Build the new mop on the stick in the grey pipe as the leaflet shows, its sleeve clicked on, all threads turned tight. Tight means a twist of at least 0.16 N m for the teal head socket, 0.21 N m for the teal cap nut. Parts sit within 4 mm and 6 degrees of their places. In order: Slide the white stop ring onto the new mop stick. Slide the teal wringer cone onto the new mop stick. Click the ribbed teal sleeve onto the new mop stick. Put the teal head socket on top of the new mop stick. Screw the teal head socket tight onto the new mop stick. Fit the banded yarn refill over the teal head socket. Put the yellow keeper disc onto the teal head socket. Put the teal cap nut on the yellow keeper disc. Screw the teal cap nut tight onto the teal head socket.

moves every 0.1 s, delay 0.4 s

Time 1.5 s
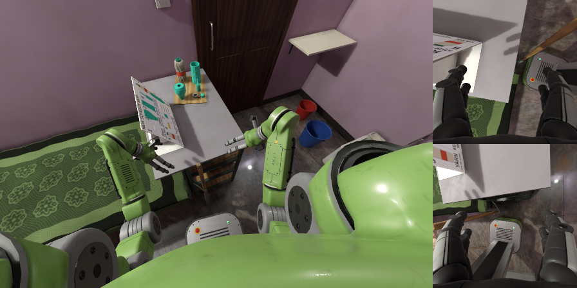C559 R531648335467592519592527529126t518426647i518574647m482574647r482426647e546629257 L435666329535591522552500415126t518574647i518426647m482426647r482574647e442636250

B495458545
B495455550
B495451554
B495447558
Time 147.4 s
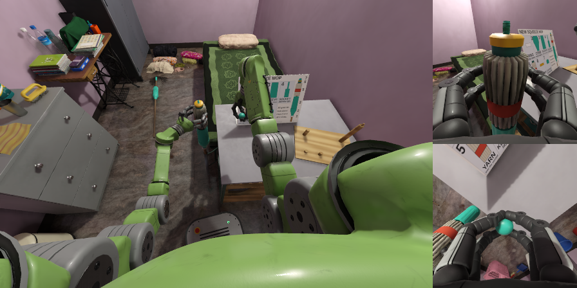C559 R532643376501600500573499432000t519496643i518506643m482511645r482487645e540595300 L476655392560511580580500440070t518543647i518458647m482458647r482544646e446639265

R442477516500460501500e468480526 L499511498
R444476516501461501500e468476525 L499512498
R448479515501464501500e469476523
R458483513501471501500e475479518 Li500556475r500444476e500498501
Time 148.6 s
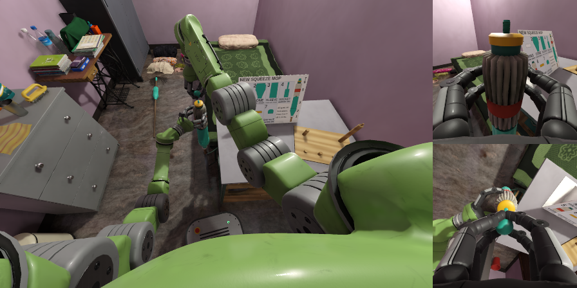C559 R477621392500600500585500553000t519496643i518506643m482511645r482487645e511573324 L476656393560509580580500440065t519540646i518459646m482460646r482541646e446638267

hold
R501501501
R501502502
hold
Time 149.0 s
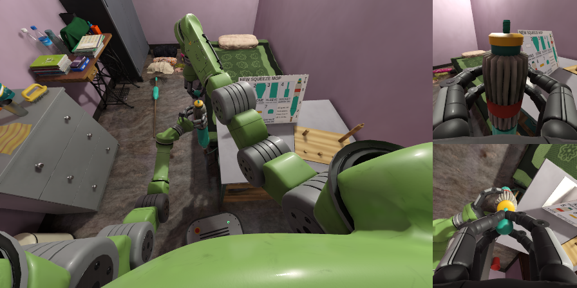C559 R477621392500600500584500554000t519495644i518506643m482511645r482486646e511572324 L476656393560509580580500440065t519540646i518460646m482460646r482541646e446638267

hold
hold
R500507501
R500514502
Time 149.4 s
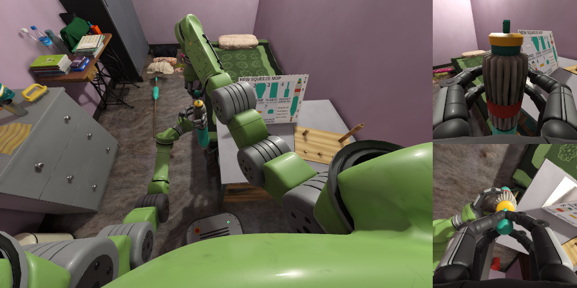C559 R477621393500600500585500553000t519495644i518506643m482511645r482486646e511573325 L476656393560509580580500440065t519540646i518459646m482460646r482541646e446638267

R500518503
R500516503
R500513502
R500511501
R499509500
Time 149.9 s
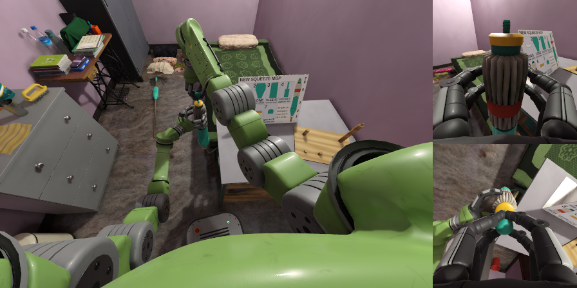C559 R477625393500600500585500553000t519495644i518506643m482511645r482486646e511574325 L476656393560509580580500440065t519540646i518460646m482460646r482541646e446638267

R500508500
hold
Ri500494497m500489495r500513495
Rt499504498i500492496m500487494r500515494
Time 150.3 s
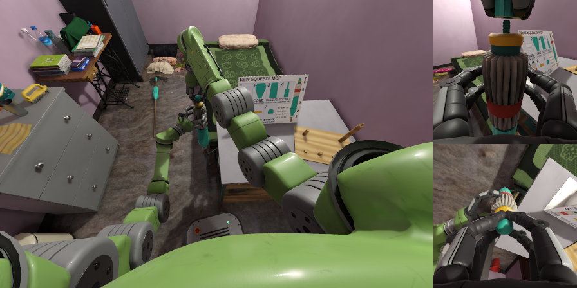C559 R477630394500600500585500553000t519495644i518506643m482511645r482486646e511577325 L476656393560509580580500440065t519540646i518459646m482460646r482541646e446638267

Rt499505497i500490495m500485493r500516493
R501501500501504500500t499506497i500490495m500485493r500517493
R501501500500524500500
R501500499500546500500
R501500499500559501500
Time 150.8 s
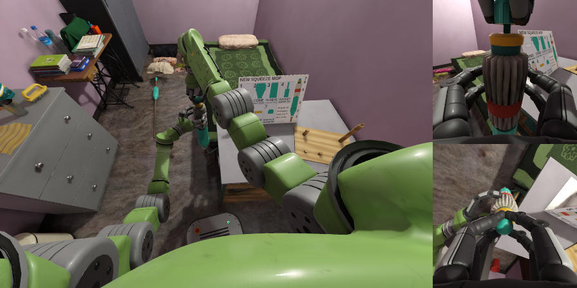C559 R477631394500600500585500553000t519495644i518506643m482511645r482487645e511578325 L476656393560509580580500440065t519540646i518460646m482460646r482541646e446638267

R501499499500562501500
R501498499500562500500
R500498499500562500500
R500498499500562500500
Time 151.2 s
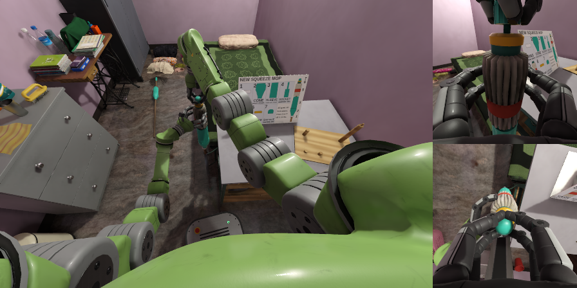C559 R477631394500600500597500524000t519496643i518506643m482511645r482487645e511580326 L476656393560509580580500440065t519540646i518460646m482460646r482541646e446638267

R500498499500562500500
R500498500500562500500
R500498500500562500500
R500498500500562500500
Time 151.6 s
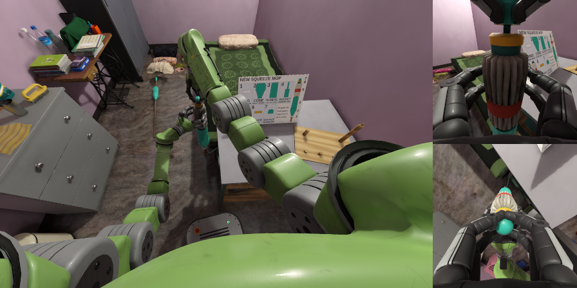C559 R478631393499600500574501433000t519496644i518506643m482511645r482487645e511585326 L476656393560509580580500440065t519540646i518460646m482460646r482541646e446638267

R500498500500562499500
R500498500499562500500t499504498i500492496m500487494r500515494
R501498500499562500500i500493497m500487495r500514494
R501498500500562500500t499503498i500494497m500488495
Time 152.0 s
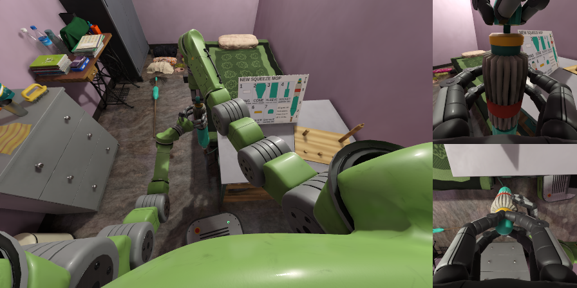C559 R477631393499600500496500400000t519496643i518506643m482511645r482487645e511588326 L476656393560509580580500440065t519540646i518459646m482460646r482541646e446638267

R501499500500562500500m500488495r500513495
R501499500499562500500t499502499i500495497m500488495r500512495
R501499500499562500500m500489495
R501499500499562500500t499503499i500494497m500488495
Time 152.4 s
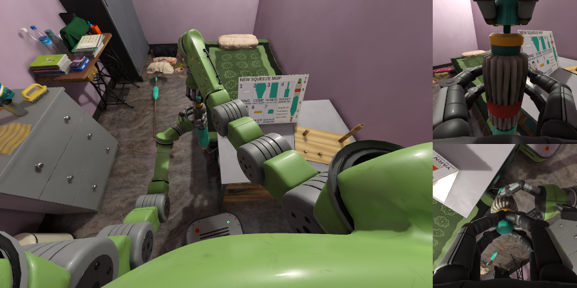C559 R477631393499600500421499439000t519496644i518506643m482512645r482487645e510590326 L476656393560509580580500440065t519540646i518460646m482460646r482541646e446638267

R502499500500562500500
R502499499500562500500
R502499499499562500500
R502499500499562501500t499501499i500496498m500490496r500510496
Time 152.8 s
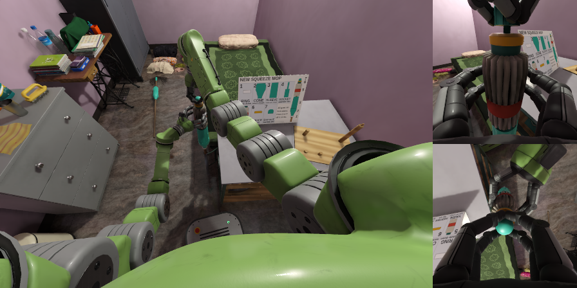C559 R477632393499600500402499521000t519495644i518506644m482512645r482487645e510591327 L476656393560509580580500440065t519540646i518460646m482460646r482541646e446638267

R502499500499562500500
R502499500500562500500t499497501i500501500m500495498r500505498
R501499499500558500500t499489502i500509502m500503500r500497500
R501499499500538500500t499484503i500514503m500509501r500492501
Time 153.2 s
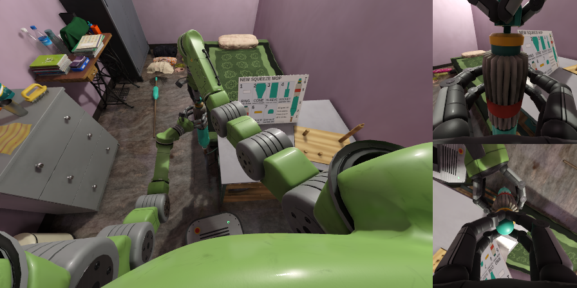C559 R477632393500600501443499582000t519496644i518507644m482512645r482487645e510592327 L477656393560509579580500440065t519540646i518460646m482460646r482541646e446638267

R502499499500511500500t499484502i500515502m500510501r500491501
R502500499500478500500i500513502m500508501
R501501500500454500500t500497500i500505500m500503500
R500502500499442500500i500501500
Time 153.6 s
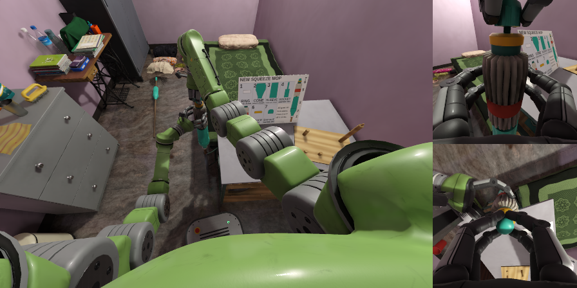C559 R477631393500600500533500595005t519489645i518510645m482514646r482486645e510592327 L476656393560509579580501440065t519540646i518460646m482460646r482541646e446638267

R500501500499439500500t500501500i500498500
R500500499500438500500
R501500499500438500500i500499500
R501500499500438500500
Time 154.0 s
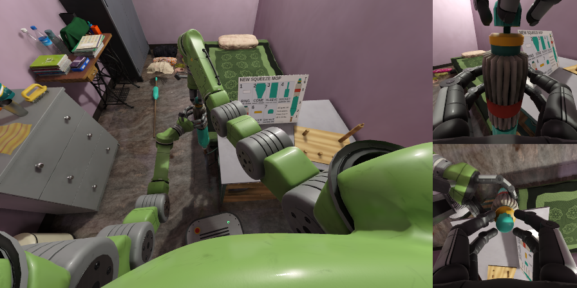C559 R477631394500600501497499600031t518477647i518524647m482522647r482478646e510592327 L476656393560509580580500440065t519540646i518459646m482460646r482541646e446638267

R501500500500438500500
R500500500500438500500
R500500500500438500500e500499500
R500500500500439500500
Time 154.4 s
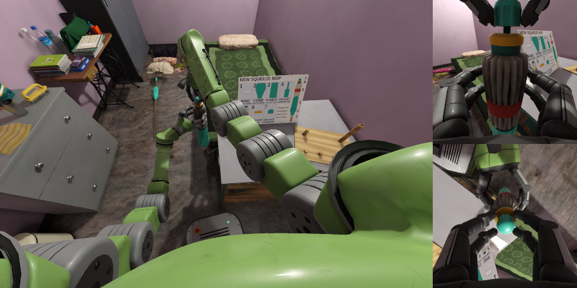C559 R477631393500600500421500562028t518478647i518522647m482522646r482478646e510591327 L476656393560509580580500440065t519540646i518459646m482460646r482541646e446638267

R500501500500439500500
R500499500500438500500
R501500499501438500500
R501500499501438500500
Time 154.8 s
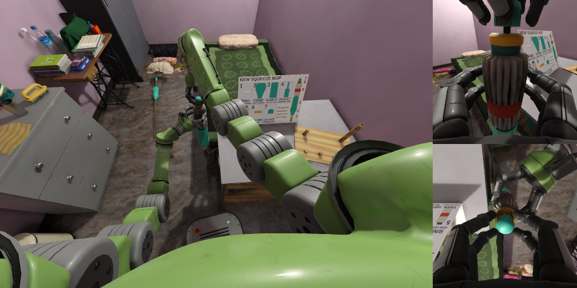C559 R477631393500600500402500479028t518478647i518522647m482522646r482478646e510590327 L476655393560509580580500440065t519540646i518459646m482460646r482541646e446638267

R500501500500438500500e500497499
R500500500500438500500 Le500498500
R500500500500439500500
R500499500501439500500
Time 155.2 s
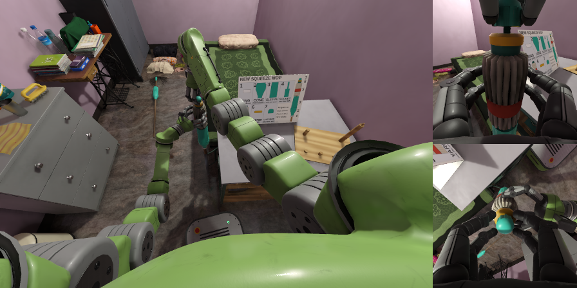C559 R477631393499600500453500412028t518478647i518522647m482522646r482478646e510589327 L476655393560509580580500440065t519540646i518459646m482460646r482541646e446638267

R501501499500439500500
R500500500500438500500
R501500501501438500500e500495501
R500500500501438500500
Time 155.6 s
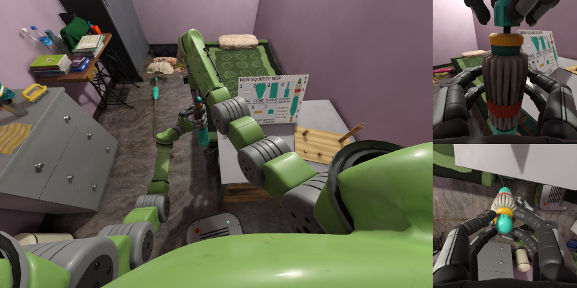C559 R477631393499600500537500407028t518478647i518522647m482522646r482478646e511587326 L476656393560509580580500440065t519540646i518459646m482460646r482541646e446638267

R501500500500439500500t500503500i500497500m500498500r500502500
R500500499500438500500t500508500i500492500m500492500r500508500
R500500500500438500500t500501500i500498500m500498500r500502500
R500501500500438500500t500506498i500491497m500491497r500509497
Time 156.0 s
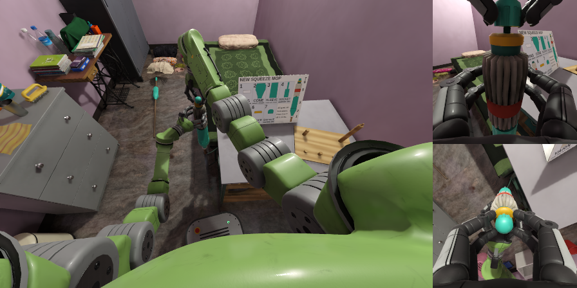C559 R477631394500600500595501468028t518478647i518522647m482522646r482478646e511584326 L476656393560509580580500440065t519540646i518459646m482460646r482541646e446638267

R500500500500443500500t500501500i500496500m500497500r500503500
R501500500500463500500t500499501m500497501r500503501
R501500500500485500500t500497501i500503501m500499502r500501502
Rt500501500i500499500m500501500r500500501
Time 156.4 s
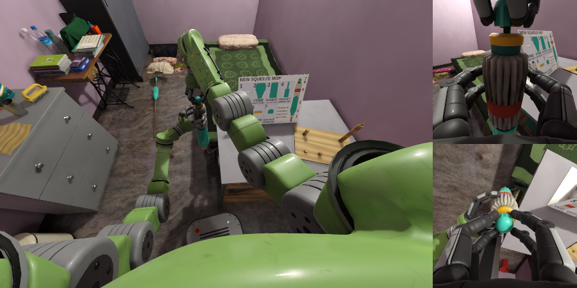C559 R477631393500600500585500552019t518482647i518517647m482518646r482482646e511581325 L476656393560509580580500440065t519540646i518459646m482460646r482541646e446638267

Rt500506498i500493497m500494497r500506497
Rt500511497i500486495m500488495r500512495
R500500500500504500500t500507498i500491497m500493498r500507497
R500500500500524500500t500506498i500491497m500496499r500505498
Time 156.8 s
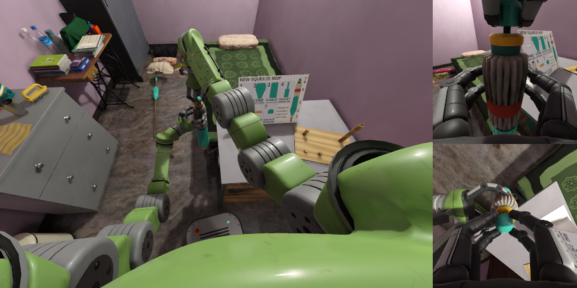C559 R478631394500600500555500584017t518482647i518515647m482514647r482485647e511577325 L476656393560509580580500440065t519540646i518459646m482460646r482541646e446638267

R500500499500546500500t500506497i500490496m500494498r500507497
R500500499500559500500t500508496i500488495m500492496r500509496
R500500500500562500500t500509496i500486494m500490495r500510495
R501500500500562500500t499510496i500485493m500489495r500512495
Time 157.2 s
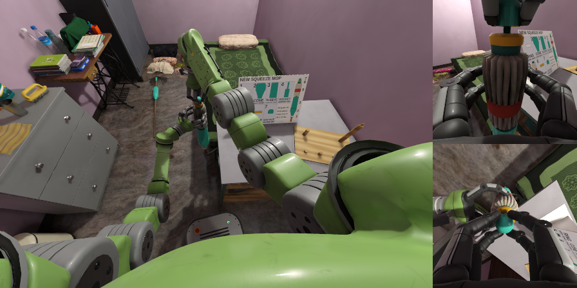C559 R477631394500600500559500581010t519486646i518512646m482509645r482490645e511577325 L476656393560509580580500440065t519540646i518459646m482460646r482541646e446638267

R501499500500562500500t499510496i500484493m500488495r500514494
R501499500500563500500
R500500500500562500500t499511495i500484492m500487494r500515493
R501500500500562500500i500484493
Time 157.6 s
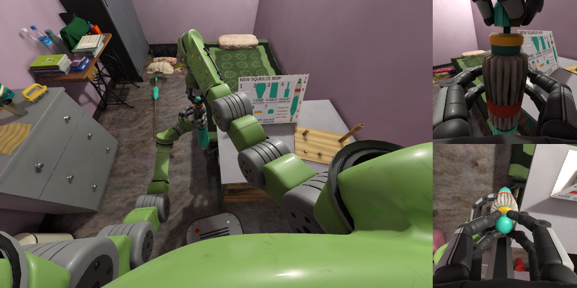C559 R477632393500600500597500523007t519488645i518511645m482508644r482491644e511582325 L476656393560509580580500440065t519540646i518459646m482460646r482541646e446638267

R501500500500562500500
R501500500500563500500
R501500500500562500500
R501500500499562500500
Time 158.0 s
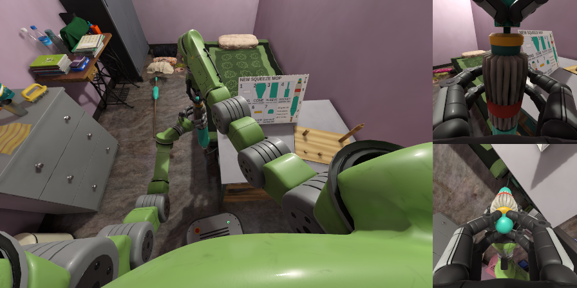C559 R477632393500600500573500432006t519488645i518510645m482507644r482491644e511586326 L476656393560509580580500440065t519540646i518459646m482460646r482541646e446638267

R502500500499562500500
R502500500499562500500
R502500500500562500500
R502500500500562500500
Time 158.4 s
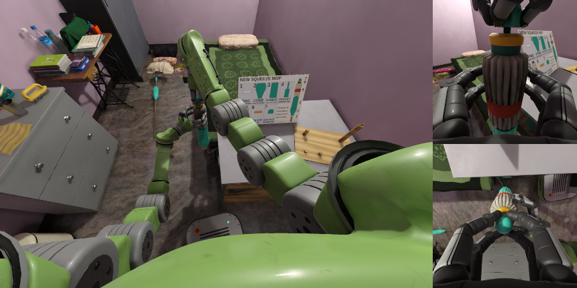C559 R477632393500600501494501400006t519488645i518510645m482507644r482491645e510589326 L476656393560509579580500440065t519540646i518460646m482460646r482541646e446638267

R501500500500562500500
R501500500499562500500
R501500499499562500500
R502500499499562500500
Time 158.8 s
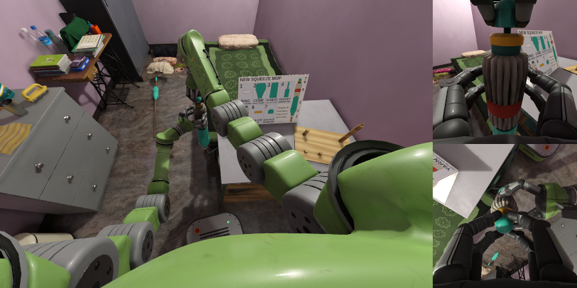C559 R477632393499600501420500440006t519488645i518510645m482507644r482491644e510591327 L477656393560509579580501440065t519540646i518460646m482460646r482541646e446638267

R501500499500562500500
R501500500500562500500
R501500499500562500500
R501500499500562500500
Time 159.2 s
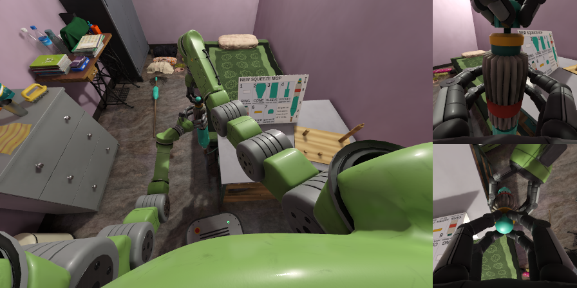C559 R477632393500600500403500523006t519489645i518510645m482507644r482492644e510591327 L476656393560509579580501440065t519540646i518460646m482460646r482541646e446638267

R501500499500562500500t500508497i500487494m500490495r500511495
R501500499499562501500t500503499i500495498m500496498r500504498
R501500500499558501500t500499500i500501500m500501500r500499500
R501500500500538500500t500499500i500501500m500501500
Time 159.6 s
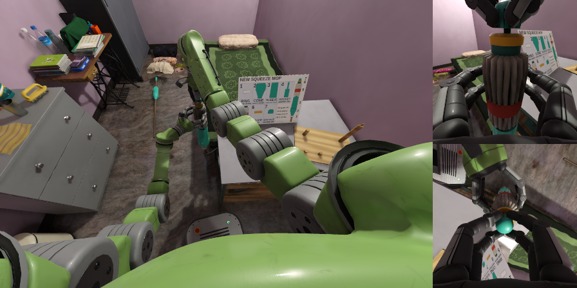C559 R477632393500600501455500589006t519489645i518510646m482507644r482492644e510592327 L476656393560509579580500440065t519540646i518460646m482460646r482541646e446638267

R500500499500512500500t500498500i500501500m500502500r500498500
R500500499500479500500t500498500i500502500m500502500r500498500
R500500499500453500500t499494500i500507500m500508500r500492500
R501500500500440500500t499491500i500509500m500512501r500489501
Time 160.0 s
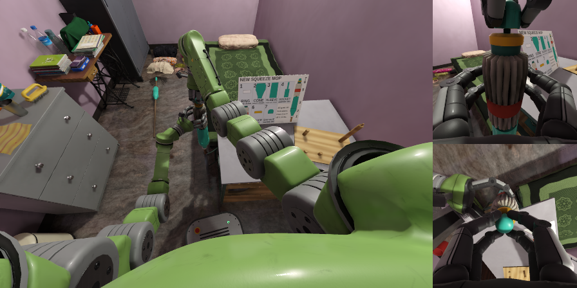C559 R478632394499600500535500594009t519487646i518512646m482509644r482490645e510592327 L476656393560509580580500440065t519540646i518459646m482460646r482541646e446638267

R500500500500438500500t499492501i500509500m500514502r500490501
R500500500500439500500t500497501i500504500m500508502r500494501
R500500499500438500500m500502501r500498501
R501501499500438500500
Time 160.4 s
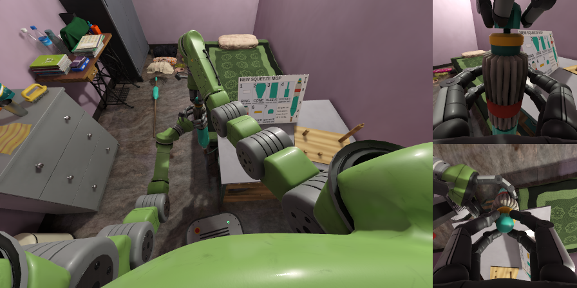C559 R477632393500600500499500600018t519483646i518517646m482513644r482486645e510592327 L476656393560509580580500440065t519540646i518459646m482460646r482541646e446638267

R501500500501438500500
R501500500501438500500
R500500500500438500500e499499500
R500500500500438499500 Le500501500
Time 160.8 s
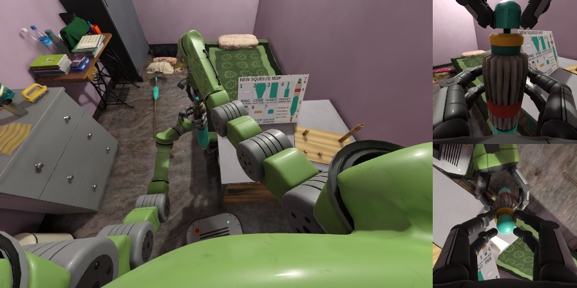C559 R477632393499600500423500564029t519478647i518523646m482523646r482478646e510592327 L476656393560509580580500440065t519540646i518459646m482460646r482541646e446638267

R500500500500439499500
R500499500500438500500e500497499
R501501499500438500500
R501500500500438500500
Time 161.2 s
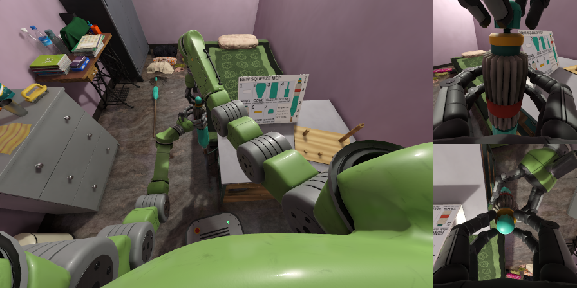C559 R477631393499600500402499482029t519478647i518523646m482522646r482478646e510591327 L476655393560509580580500440065t519540646i518459646m482460646r482541646e446638267

R501500500500438500500
R500500500500438500500
R500500500501439500500
R500500500501438500500
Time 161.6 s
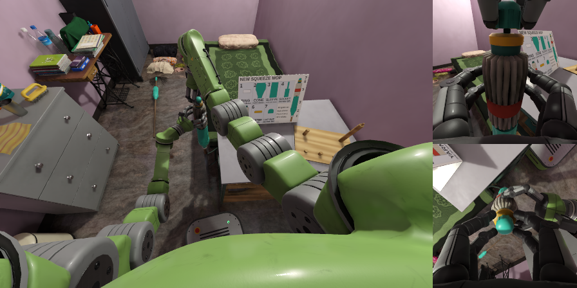C559 R477631393500600500451500413029t519478647i518523646m482522646r482478646e510590327 L476655393560509580580500440065t519540646i518459646m482460646r482541646e446638267

R501500500500438500500
R501500500500438500500
R500500500500439500500
R500501499500439500500e500495499
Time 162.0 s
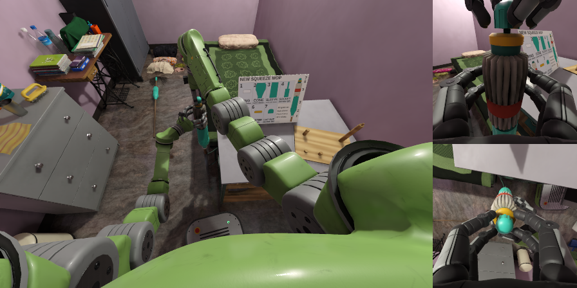C559 R477631393500600500535500406029t519478647i518523646m482522646r482478646e510587326 L476655393560509580580500440065t519540646i518459646m482460646r482541646e446638267

R500500500500438500500t500503500i500498500m500498500r500502500
R501500500500438500500t500508500i500493500m500492500r500508500
R501500500501438500500t500505500i500495500m500495500r500505500
R501500500500438500500t500504498i500494498m500494498r500507498
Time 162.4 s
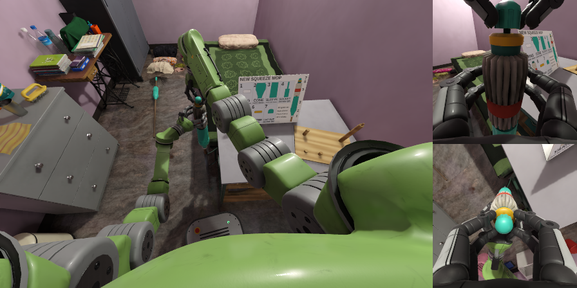C559 R477632393500600500594500466029t519478647i518523646m482522646r482478646e511584326 L476655393560509580580500440065t519540646i518459646m482460646r482541646e446638267

R500500500500442500500t500508496i500487495m500488495r500513495
R500499500500463500500t500513495i500482493m500482492r500519492
R501501500500485500500
R501500500t499507497i500489496m500492497r500510496
